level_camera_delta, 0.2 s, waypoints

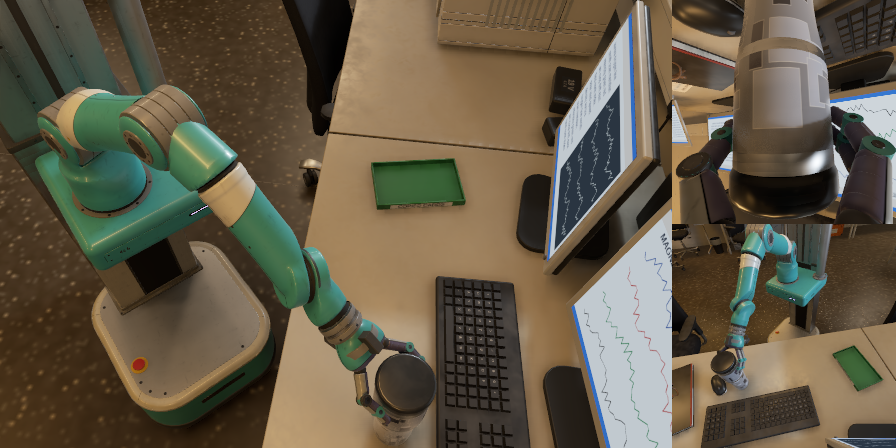R 95 768 257, 63 60 -48, 60 1 80, 75, tips 0 -47 123, 10 43 123, -10 42 124. Camera 948, 0 81 59, 100 0 0

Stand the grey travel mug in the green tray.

R500496500500500500485t500529497i500475497m500479498
